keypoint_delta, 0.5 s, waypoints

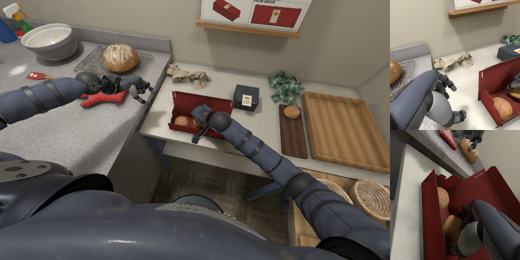R 22 591 395, 7 96 27, -65 -16 74, 37, tips 15 11 124, 15 83 125, 6 44 73, -9 41 65, -21 39 59. L -204 484 455, 50 86 -6, -27 9 -96, 29, tips 15 -16 125, 15 -77 125, 6 -44 74, -10 -40 66, -21 -39 60. Base. Camera 636, 0 86 51, 100 0 0

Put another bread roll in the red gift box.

R502513501506503485486498508t500490500i500509500m500500501r500499501l500500501 L500500500499500495501499504t500500500i500500500m500500500r500501500l500500501 B500500500
